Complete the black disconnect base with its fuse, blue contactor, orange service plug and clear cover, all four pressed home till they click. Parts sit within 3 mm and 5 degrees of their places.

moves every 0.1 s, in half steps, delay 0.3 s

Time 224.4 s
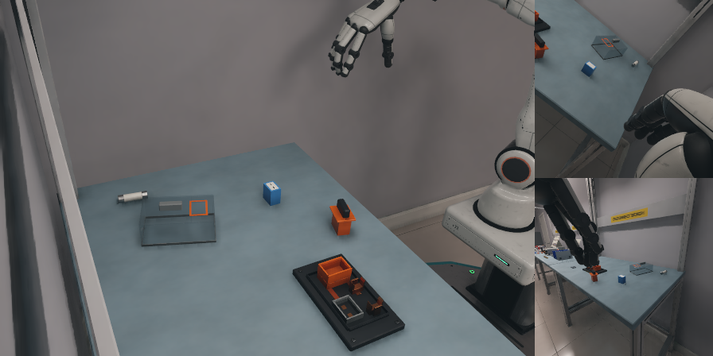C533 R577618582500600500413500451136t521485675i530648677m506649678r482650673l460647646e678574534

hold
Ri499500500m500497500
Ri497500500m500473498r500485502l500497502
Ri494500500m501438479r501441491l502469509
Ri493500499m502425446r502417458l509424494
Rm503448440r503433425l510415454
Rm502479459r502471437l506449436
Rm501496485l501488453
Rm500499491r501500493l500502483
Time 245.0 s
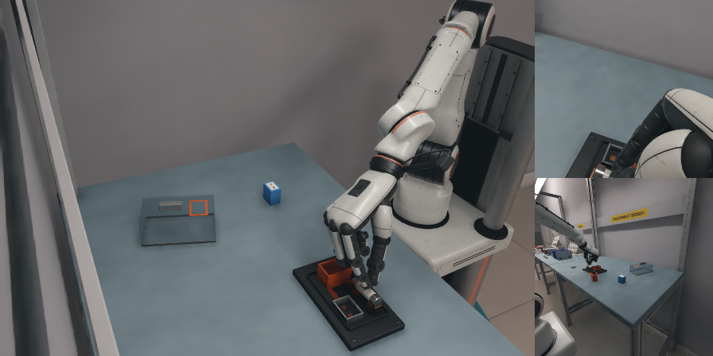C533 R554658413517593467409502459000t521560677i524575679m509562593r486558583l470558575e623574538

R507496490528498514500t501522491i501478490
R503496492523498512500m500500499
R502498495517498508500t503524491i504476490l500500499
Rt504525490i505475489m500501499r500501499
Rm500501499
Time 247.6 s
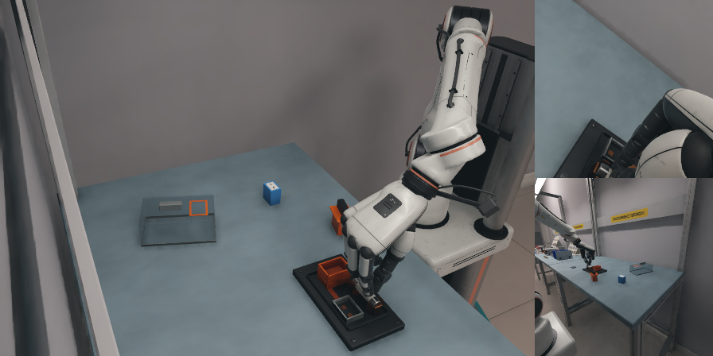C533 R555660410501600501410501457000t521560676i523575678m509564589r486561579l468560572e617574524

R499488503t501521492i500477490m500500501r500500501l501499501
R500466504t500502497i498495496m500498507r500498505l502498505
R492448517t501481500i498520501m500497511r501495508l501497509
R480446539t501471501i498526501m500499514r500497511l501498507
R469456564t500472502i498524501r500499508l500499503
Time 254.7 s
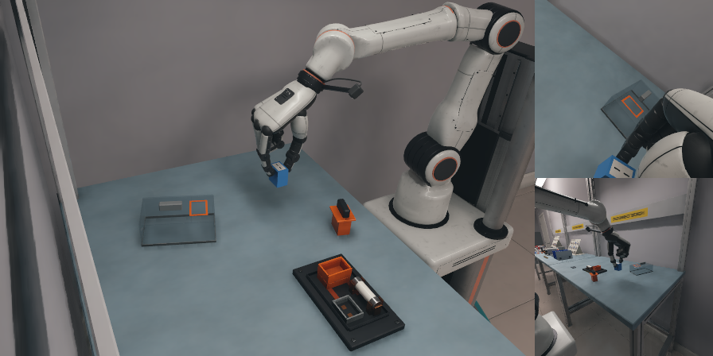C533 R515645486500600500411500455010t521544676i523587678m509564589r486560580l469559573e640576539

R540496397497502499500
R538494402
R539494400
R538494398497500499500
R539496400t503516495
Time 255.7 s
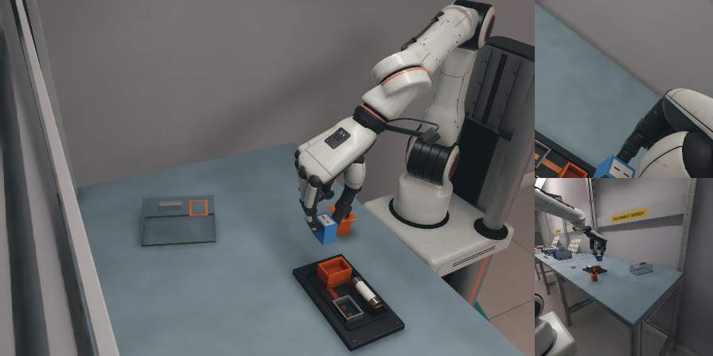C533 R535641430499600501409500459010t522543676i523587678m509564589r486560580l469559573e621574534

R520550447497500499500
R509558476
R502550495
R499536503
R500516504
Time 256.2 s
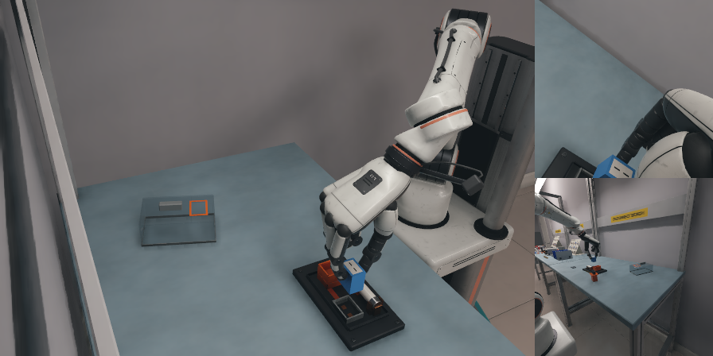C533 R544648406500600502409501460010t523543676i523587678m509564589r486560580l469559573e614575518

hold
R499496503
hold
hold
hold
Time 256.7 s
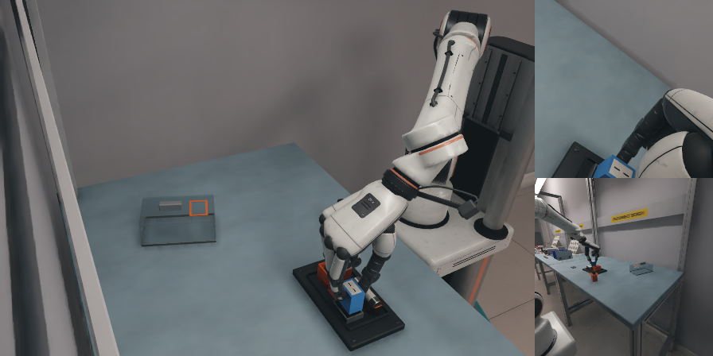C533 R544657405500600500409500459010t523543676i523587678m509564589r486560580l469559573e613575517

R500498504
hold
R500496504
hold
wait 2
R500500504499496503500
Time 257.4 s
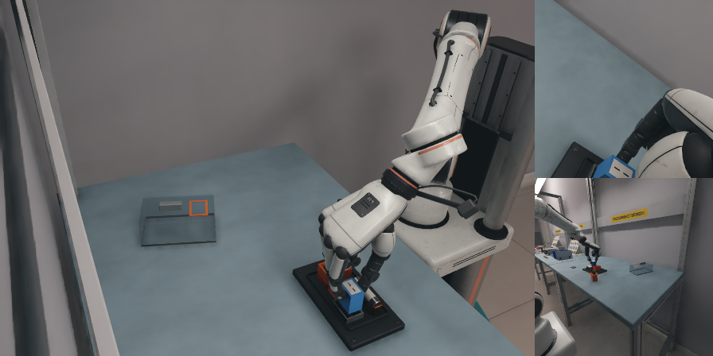C533 R544657405500600500409500459010t523543676i523587678m509564589r486560580l469559573e613575517

R502504504500494504500
R502510504
R501516502500498500500
R499516503
R499512503
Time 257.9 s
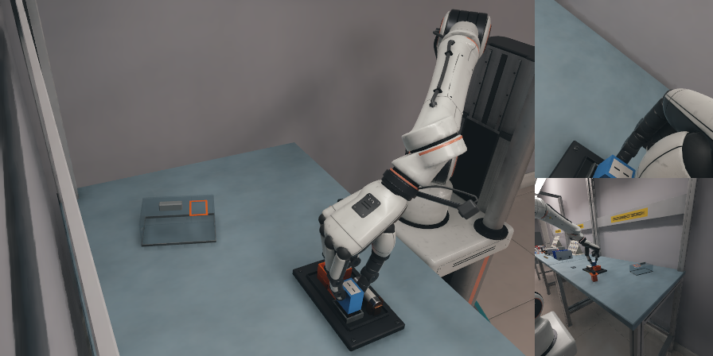C533 R544658405498600500410499457010t523543676i523587678m509564589r486560580l469559573e613575518

R500512504
R502512504
R501510502
R499510503
R499506503
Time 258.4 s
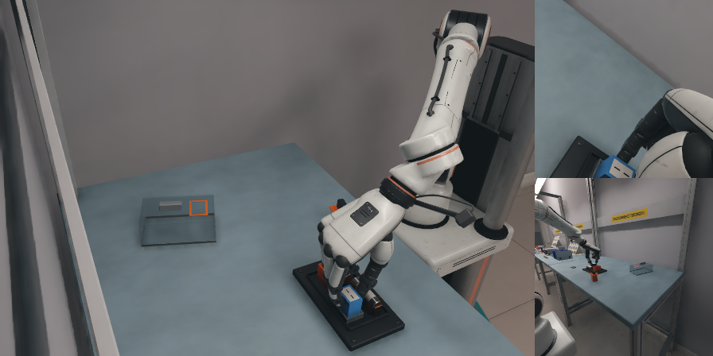C533 R544662406498600500410499456010t523543676i523587678m509564589r486560580l469559573e613575517

R502500504
R502498504
R499496503
hold
hold
R501498502
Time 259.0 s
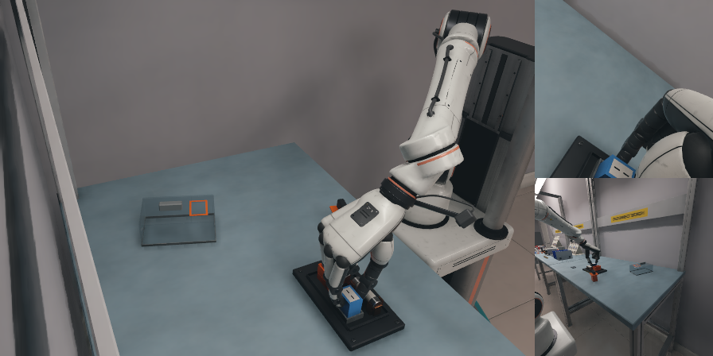C533 R544662406498600500410499456011t523543676i523587678m509564589r486560580l469559573e613575517

R501500502t501513497i501488496
Rt500504499i500496499
Rt500499500i500501500
Rt500499500i500501500
Rt500498500i500502500
R500500504t500498500i500502500
Rt501496500i500504500
Rt501498500i500503500
Rt500499500i500504500m500498506r500500504l501498503
Rt499500500m500498507l501497504
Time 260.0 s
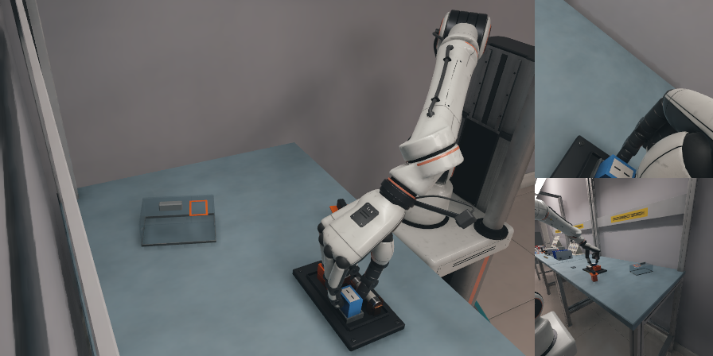C533 R544662406499600500410499456015t522540676i522590678m509564589r486560580l469559573e613575517

Ri499501500m500499507r500500505l501497504
Ri499500500m500500503r500499503l500499502
Rm500500502l500500502
Rm500500503r500500503l501500502
Rm500500503r500500503l501500502
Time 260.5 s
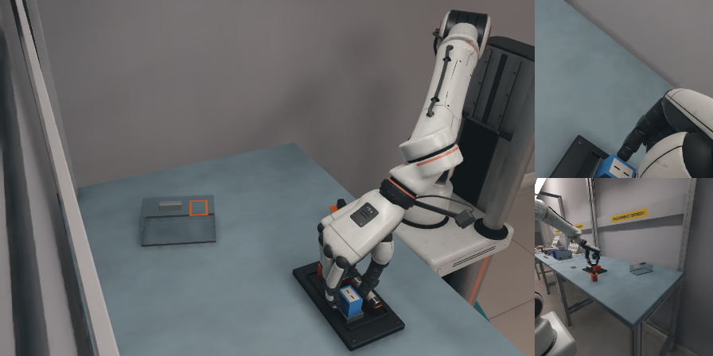C533 R544662406499600500410499456019t522538676i522595678m509562596r486560584l470556576e613575517

R501494502t499498501i499502500m500500503r500500503l500500502
R501472502m500500503r499500503l500500502
R497446503i500501500m500500503r499500503l500500502
R488430512500508500500t500499500m500500503l501500502
R474424520497516499500m500500503r500499502l501500502
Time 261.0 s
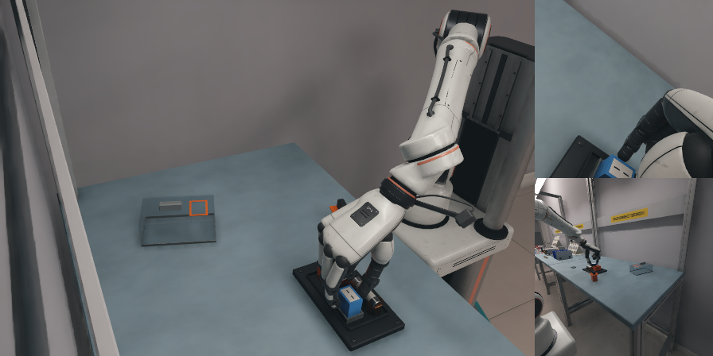C533 R544661406499600500410499456020t522537677i521597678m509561600r486559589l469556580e613575517

R451438537497530499500m500501503l501500502
R430456553497544497500l500500502
R417474559495552498500r500499501
R414484562496554500500
R416492562496554500500
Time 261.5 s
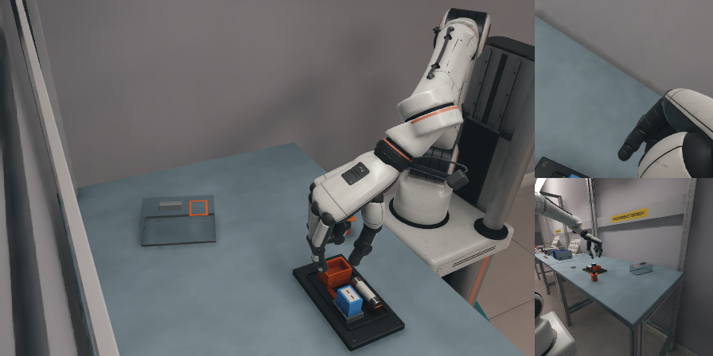C533 R536644411499600498404498473022t521536677i522598678m509562604r485558592l470556583e613575520

R414494562496554502500
R418496561496552502500
R418496561496554502500
R417496563497554503500
R417496563498554505500
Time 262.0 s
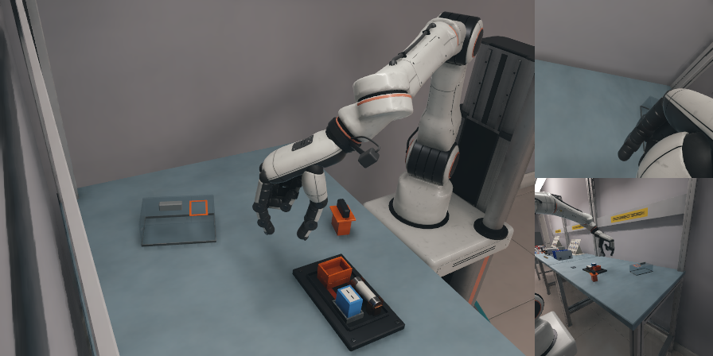C533 R513640427498600492403500523023t521536677i522598678m509562605r485558593l469556584e608576515

R416496562498554505500
R417496559497554503500
R418496561497554503500
R418496561498554505500
R418500561499554507500
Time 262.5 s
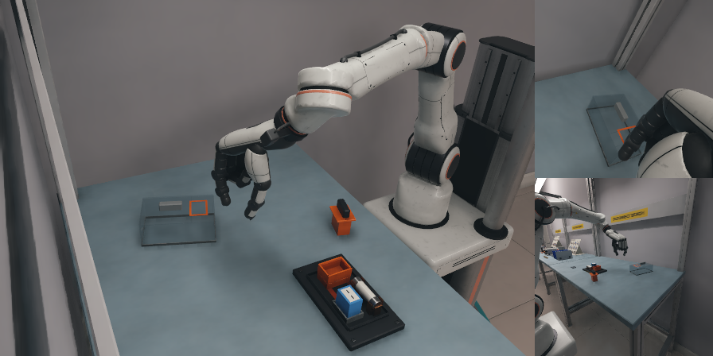C533 R490639444491599490426500567023t521536677i522598678m509562605r485558593l469556584e597581507

R418508561499554507500
R422522556500550504500
R429538551500546504500
R450554535500532504500
R475560518502514504500
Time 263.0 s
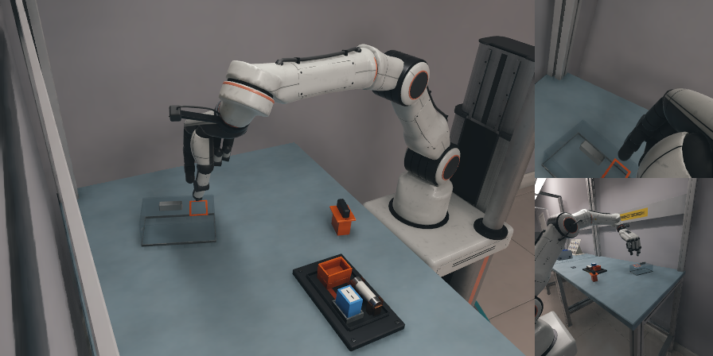C533 R467639460483598494468501595023t521536677i522598678m509562605r485558593l469556584e576593498

R492550508
R499536503501502502500
R501516502
R503506501
hold
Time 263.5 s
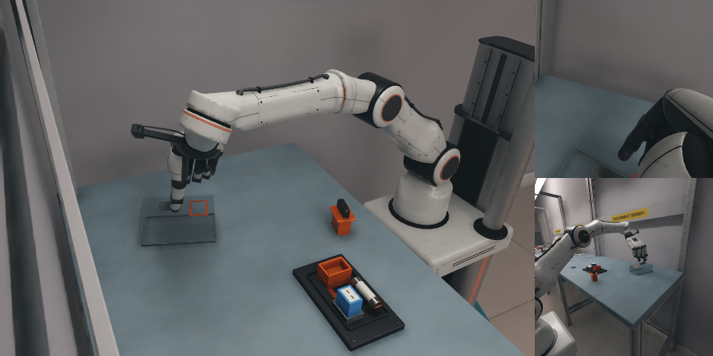C533 R458653466480598498488500599023t521536677i522598678m509562605r485558593l469556584e564605494

hold
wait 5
R503504501t500506500i500494500
R505508502500498500500
R503506503t500506500i500494500
Rt500505500i500493500
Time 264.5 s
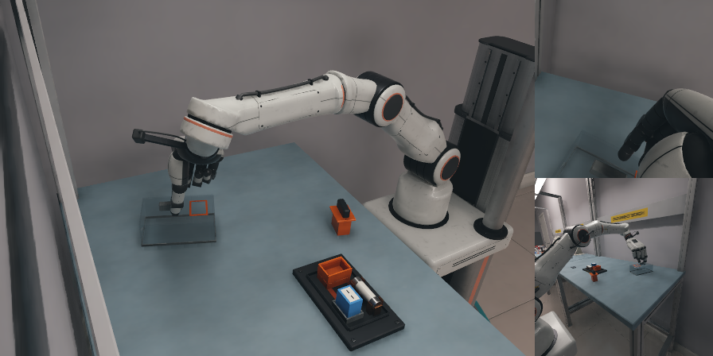C533 R458655466479598498488500599022t521536677i522597678m509562605r485558593l469556584e565604494

Rt500505500i500493500
Rt500505500i501493500
Rt500505500i501493500
Rt500506500i501493500
Rt499506500i500493500
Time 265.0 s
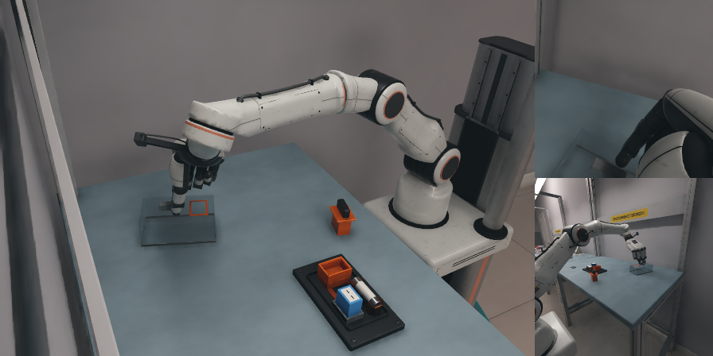C533 R458656466479598498487500599007t522545677i522586679m509562605r485558593l469556584e565603495

Rt500504498i501495498
R503500501t501510496i502489495m500500497r500500498l501500498
Rt502517494i503483493m500499495r500500496l501501496
Rt502519494i503482493r500500496
R501496502m500500495r500500496l501501496
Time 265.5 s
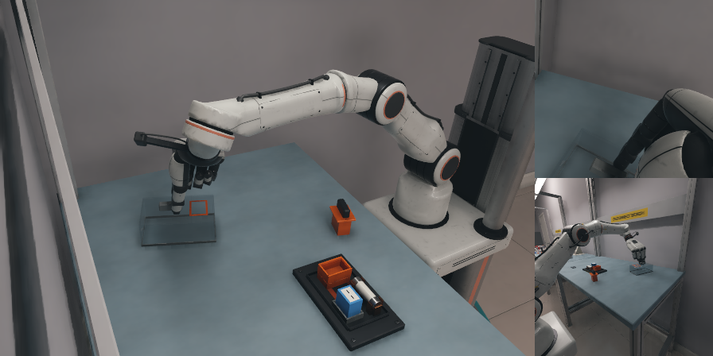C533 R458656466479598498487500599001t522549677i523580679m509562605r485558593l469556584e565603495

R501490502m500500496r500501496l501501497
R501482502m500500496r500501496l501501497
R501472502m500500496r500501496l500501497
R502464504
R503460503m500500496r500501496l500501497
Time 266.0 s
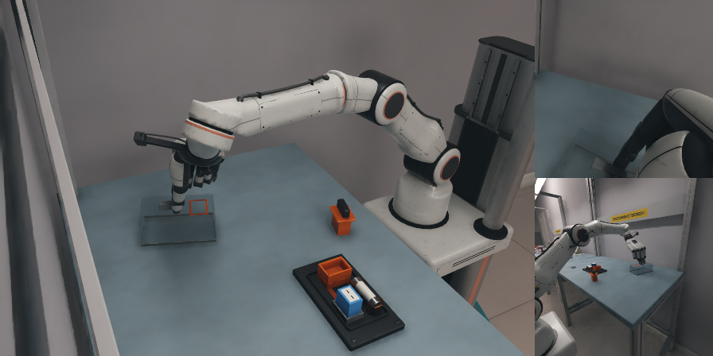C533 R458655466479598498488500599000t522550676i523580678m509562597r486558587l470557578e565603495

R501462502m500500496r500501496l500501497
R501478502
Rm500501497r500502498l500500498
hold
hold
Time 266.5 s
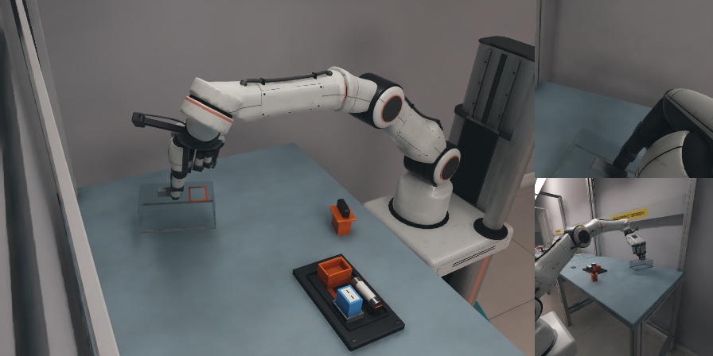C533 R458646466479598497487500599000t522550676i523580678m509562591r486559581l469559573e564605494

R512472497500496500500
R522450490500488500500
R541444479500476500500
R559458471499464498500
R571466464498456501500
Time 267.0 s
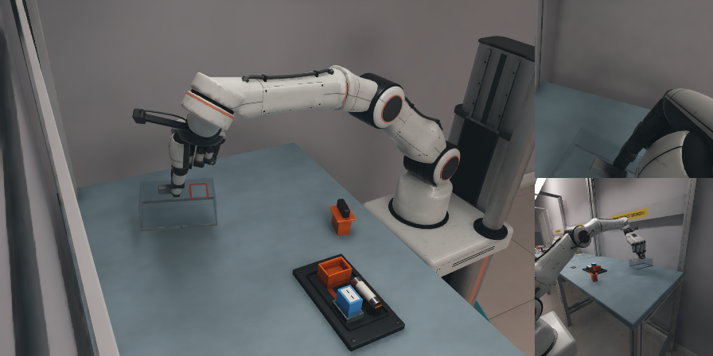C533 R460643465480598497485500599000t522550676i523580678m509563589r486561580l469559572e564605494

R582474457498452501500
R589482454500448500500
R591486453500444500500
R589488454500446500500
R588490452499446498500
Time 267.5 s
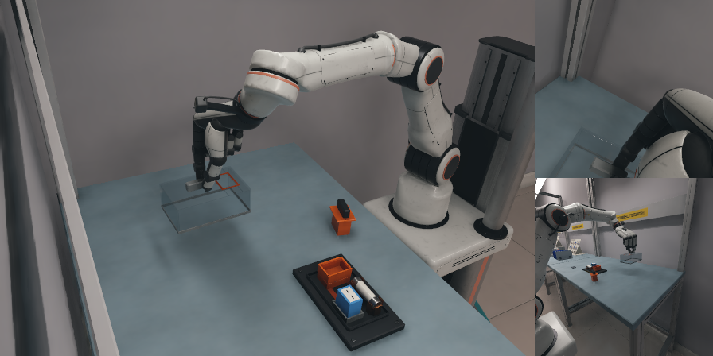C533 R477634455483598490449500586000t522550676i523580678m509563589r486561580l469559572e584587502

R590490451499444498500
R589490454497446499500
R586490453497446499500
R587490450499444498500
R588488452499444498500
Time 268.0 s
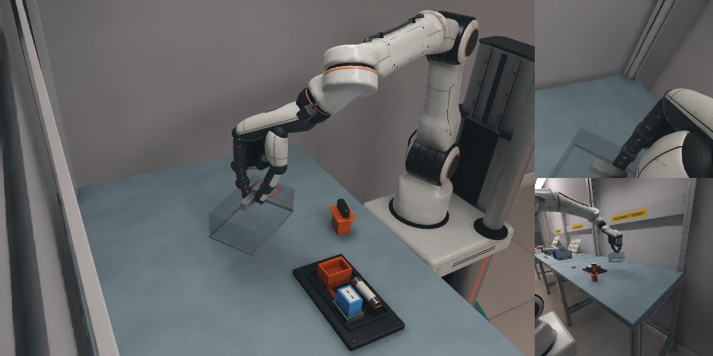C533 R502631441490598484413499549000t522550676i523579678m509563589r486561580l469559572e606576517

R588490452497446499500
R587494450497446499500
R587502450498444496500
R580516453498448496500
R570534460497456499500
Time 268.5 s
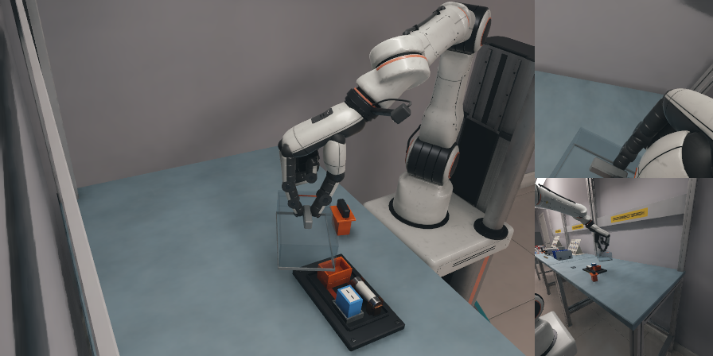C533 R526630426499598482400499499000t522550676i523579678m509563589r486561580l469559572e617574529

R549552472497468499500
R523564488497484497500
R505562498
R499548503
R499528503
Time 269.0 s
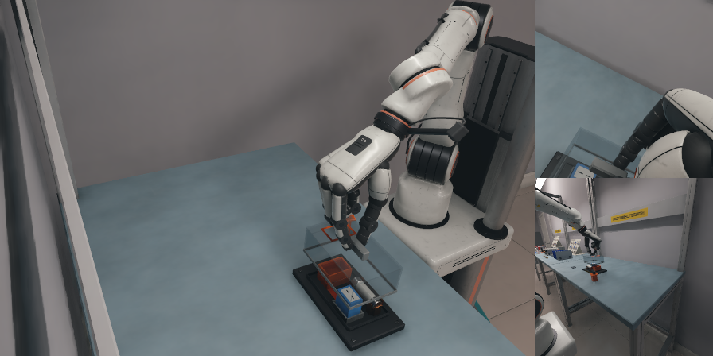C533 R545639415507598484409500460000t522550676i523579678m509563589r486561580l469559572e620574534

R499510503
hold
hold
hold
hold
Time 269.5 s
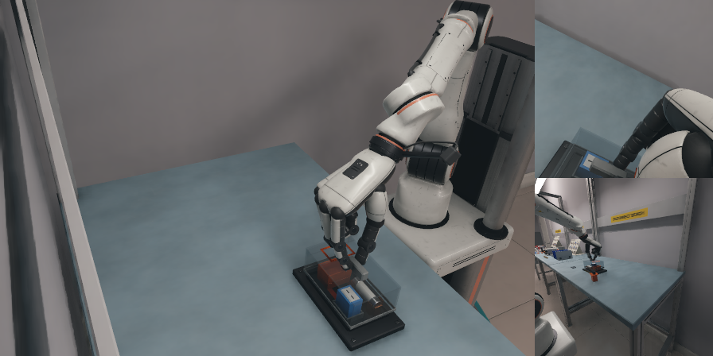C533 R545649415508598482409500459000t522550676i523579678m509563589r486561580l469559572e620574533

hold
R499496503
hold
R499498503
hold
Rt503518495i502483494m500501500
hold
R499500503
R500504504503502501500
R500510504
R501514502500500500500
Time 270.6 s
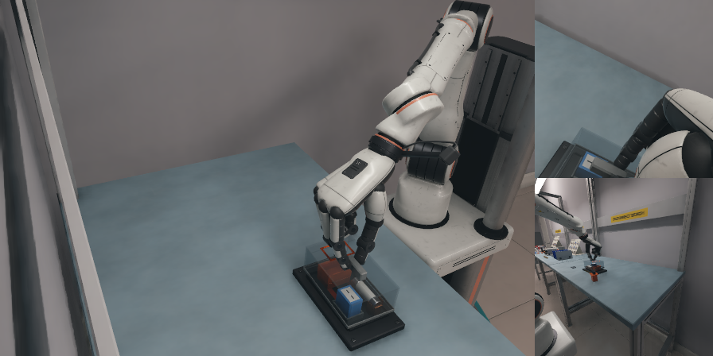C533 R545649415508598482409500459000t522551677i523580678m509564589r486561580l469559572e620574533

R501516502
R501514502
R499512503
R499512503
R499506503
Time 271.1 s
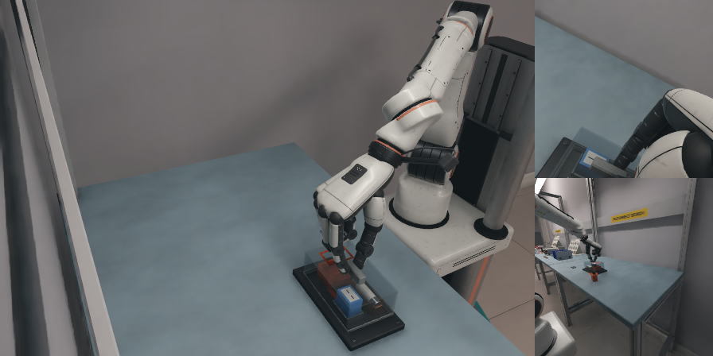C533 R545652415508598483408501460000t522551677i523580678m509564589r486561580l469559572e620574533

R499500503
R499496503
R499494503
hold
hold
R499498503
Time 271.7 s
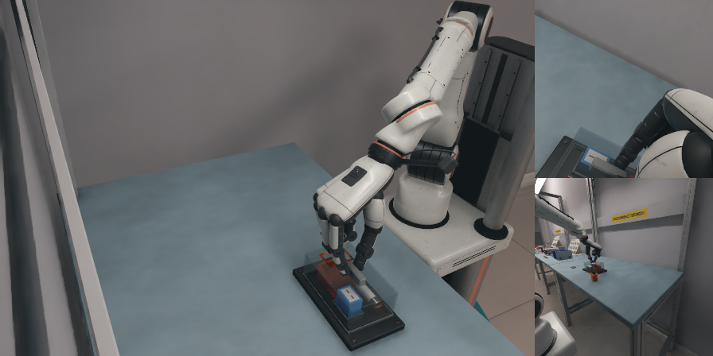C533 R545652415508598483408501460000t522550677i523580678m509564589r486561580l469559572e620574533

R499500503t502513496i502487496
Rt501505499i501496499
Rt500499500i500501500
Rt500499500i500501500
Rt500499500i499502500
Rt500498500i499502500
Rt500495499i499507499m500499502r500499502l500499502
Rt499494499m500501505r500500505
Rt499494500m500500507r500498505l501498507
Rt500499500m500496508r500497509l501499505
Rm499498509l502497505
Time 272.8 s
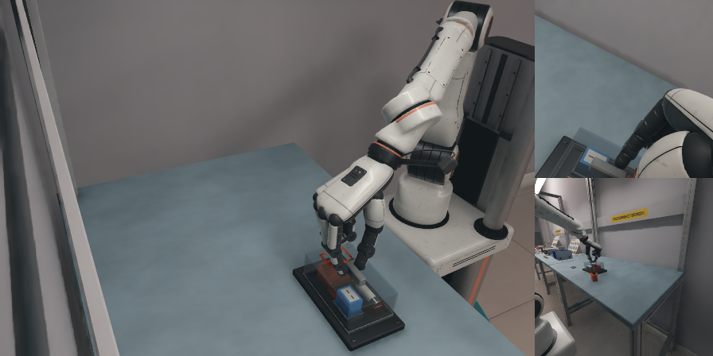C533 R545653416508598483408501460008t522545677i522585678m510564590r486560581l468558573e620574533

Rm499500507r500499507l501498504
Rm499502505r500500503l501498504
Rt500501500m500500503r500500502
Rl500501502
R501496502t500496500i499504500
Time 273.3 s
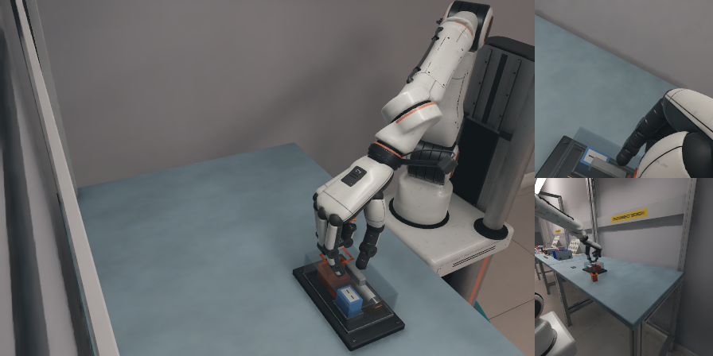C533 R545653416508598483408501460011t521543676i522589678m509562603r486557592l470555581e620574533

R501476502t500489500i499509500l500501501
R499454503t500492500
R501444513503502501500
R502446525505504502500
R506456552511506504500
R508470577516508506500
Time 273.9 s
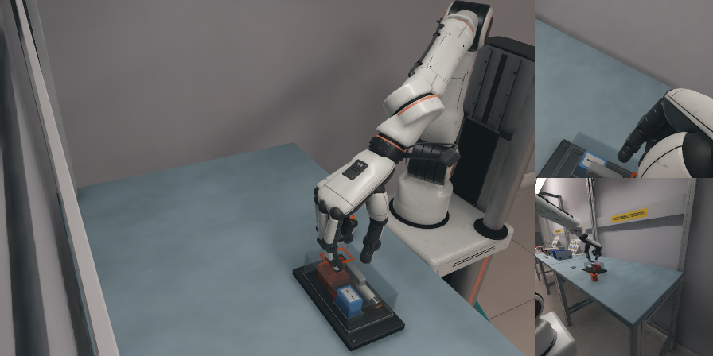C533 R545648415508598483408500460023t521535676i521596678m509562605r486557593l470555584e620574533

R509484590518510507500
R510494596520512506500
R511500598522512505500
R510504596525512506500
R509512594525512506500
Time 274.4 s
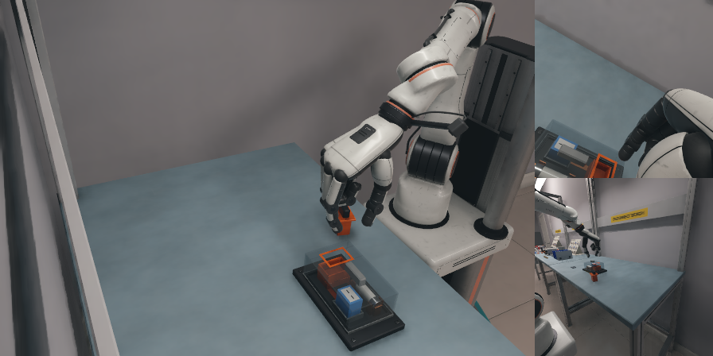C533 R546638432502600493406500466024t521534676i521598678m509562605r486557593l470555584e625575542

R508520593524512505500
R506534583521510504500
R507550569519510503500
R504560544513506501500
R501560517
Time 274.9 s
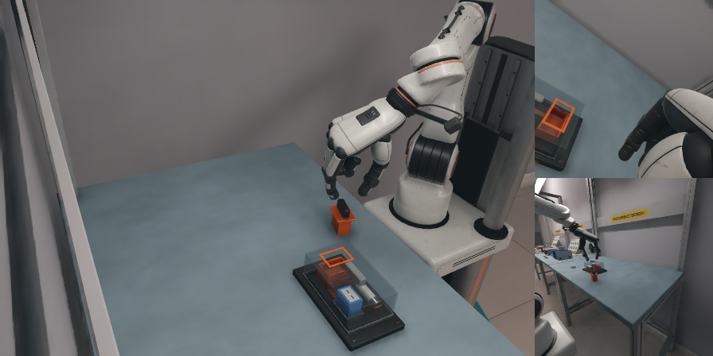C533 R549640459497599511403499477024t521534676i521598678m509562605r486557593l470555584e632577555

R498550505
R499536503
R501516502
hold
hold
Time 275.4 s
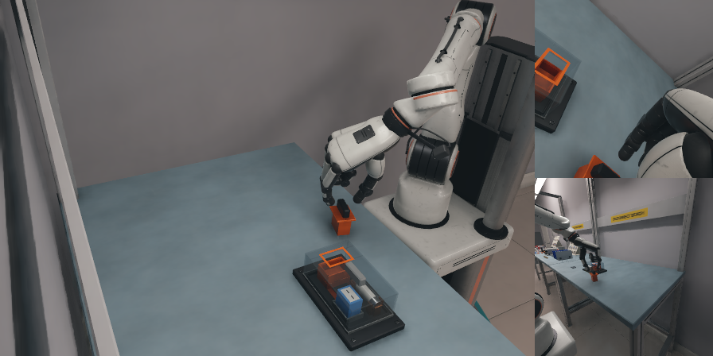C533 R550654469497598520402500482024t521534676i521598678m509562605r486557593l470555584e634578557

R499506503t500503500i500498500
R499512503t500506500i500496500
R499508503501502502500i500496500
Rt500504500i500496500
R501500502500500500500t500503500i500496500
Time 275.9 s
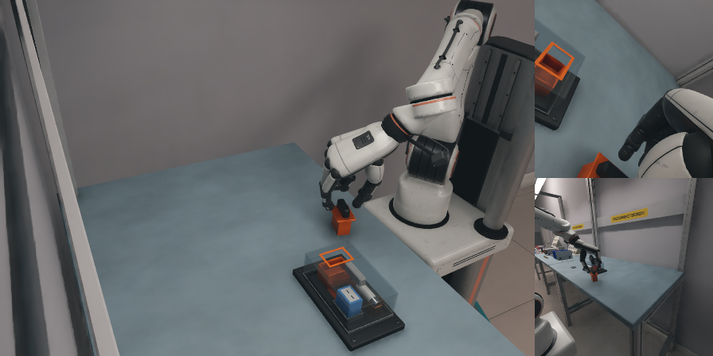C533 R550657469497598521402500482023t521535676i521597678m509562605r486557593l470555584e633578557

Rt500503500i500496500
Rt500503500i500495500
Rt500503500i500495500
Rt500503500i500495500
Rt500504500i501495500
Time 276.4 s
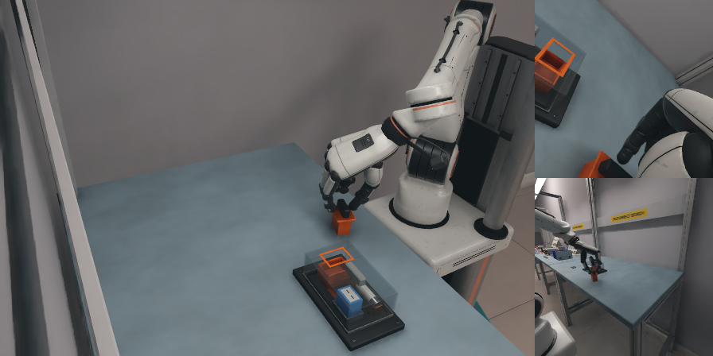C533 R550658470496598521402500482013t521542676i522591678m509562605r486557593l470555584e633578557

Rt500504500i501495500
Rt500504500i501495500
Rt499501500i500495500
Rt500503499i500497499
Rt501509497i501491496m500500497r499500497l500500498
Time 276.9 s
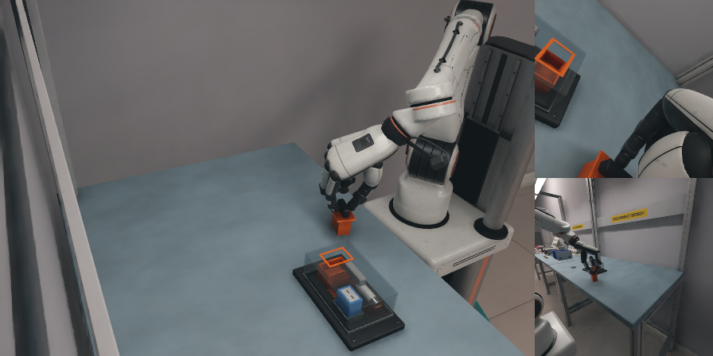C533 R550658470496598521402500482004t522547676i523584678m509562605r486557593l470555584e633578557

Rt501516495i502486494m500499495r500500496l501501496
Rt502517495i503484494m500500495r500500496
R500496500m500500495r500500496l501501496
R500492500m500500496r500500496l501501497
R500484500t501516495m500500496r500501496l500501497
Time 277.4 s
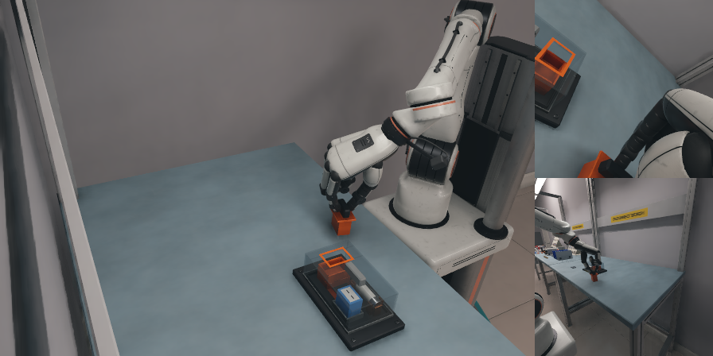C533 R550658470496598521402500482001t522549676i523581678m509562602r486557591l470556582e633578557

R498474501m500500496r500501496l500501497
R499464503m500500496r500501496l500501497
R501460502m500500496r499501496l500501497
R501464502t502516495m500501496l500501497
R498478501m500501497r499502498
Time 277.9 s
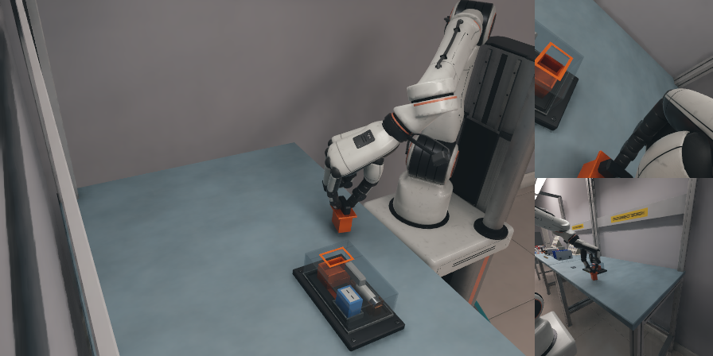C533 R550655469496598521402500482001t522549676i523581678m509562595r486558585l470558576e633578557

hold
Rm500501498r500502499
hold
hold
hold
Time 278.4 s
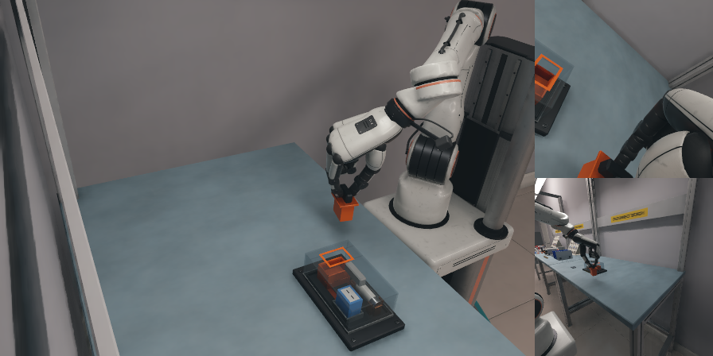C533 R550648470496598521402500482001t522549676i523581678m509563590r486560580l469559573e634579558

R500498500
hold
R500500500
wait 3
R496474495500492500500
R490452487500482500500
R481446478500468500500
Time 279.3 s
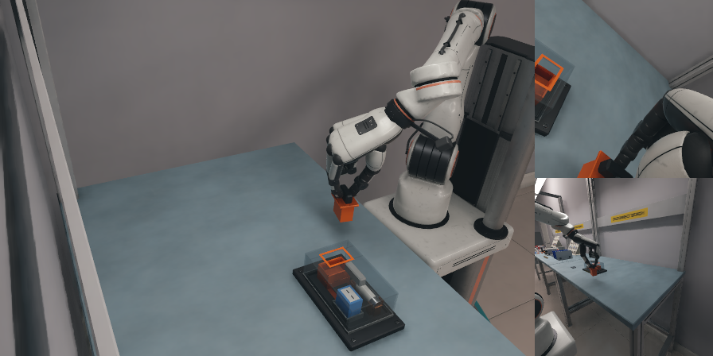C533 R550648469496598521402500482002t522549676i523581678m509564589r486560580l469559572e634579558

R476452467500454500500
R477460462500448500500
R477468462498448501500
R479474463496450502500
R485478465496454500500
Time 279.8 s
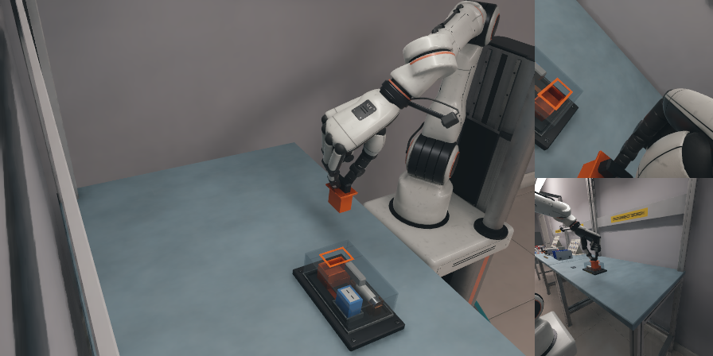C533 R546637463491598520411501455002t522549676i523581678m509564589r486560580l469559572e635578556

R487480466496456500500
R487484466496456502500
R492486466496458502500
R492486468497460499500
R495490469497458499500
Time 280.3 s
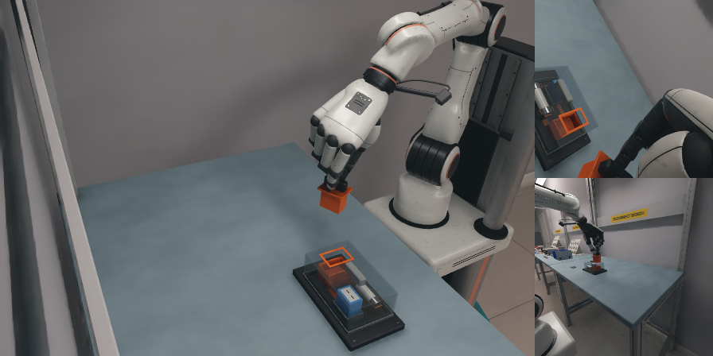C533 R540631452483598514440501420002t522549676i523581678m509564589r486560580l469559572e636577551

R496490467497456499500
R499490463497456499500
R501492462497456499500
R503494462497452499500
R504498459499450498500
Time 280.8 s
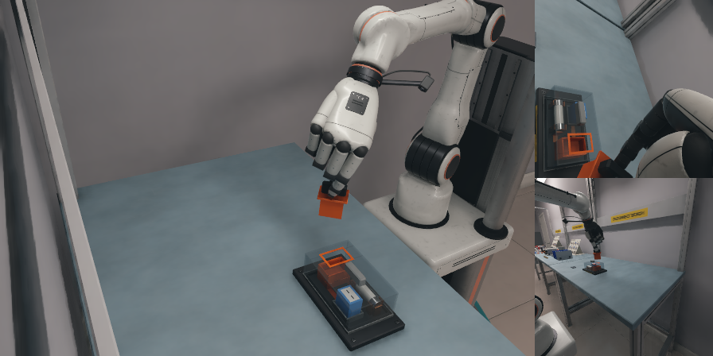C533 R538627442478598505477500403002t522549676i523581678m509564589r486560580l469559572e631575543

R506506456498450496500
R509514457498450496500
R509532465499460498500
R507546477499474498500
R505546491498486496500
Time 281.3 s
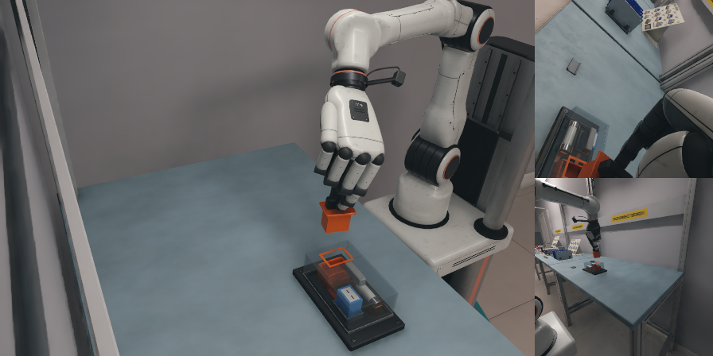C533 R539627430479598494523499403002t522549676i523581678m509564589r486560580l469559572e620574533

R502534499
R501516502
Rt503516495i502485495
R502498504
hold
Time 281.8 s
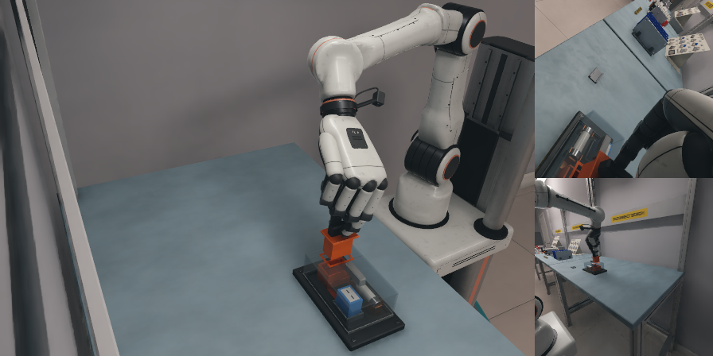C533 R540637425481598490540499408002t522549676i523581678m509564589r486560580l469559572e613574527

hold
R501498502
R501500502500498500500
R503502501502494499500
R500506500503494501500
R500514500
